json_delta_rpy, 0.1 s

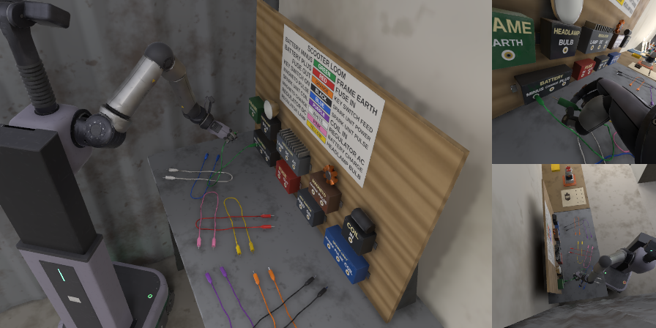R 415 -469 147, 46 -33 -82, -54 -84 4, 2, tips 14 27 91, 15 47 92, 5 38 53, -8 36 47. Base. Camera -785 -793 1062, 74 17 -65, 22 -98 0

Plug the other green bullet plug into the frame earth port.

{"arm": {"position": {"x": 11.1, "y": 2.1, "z": 10.9}, "rotation": {"roll": 0.7, "pitch": 0.1, "yaw": -5.1}, "grip": 0.00, "thumb": {"thumb_x": 0.2, "thumb_y": -2.8, "thumb_z": 0.5}, "index": {"index_x": -0.2, "index_y": 1.8, "index_z": 0.4}}}
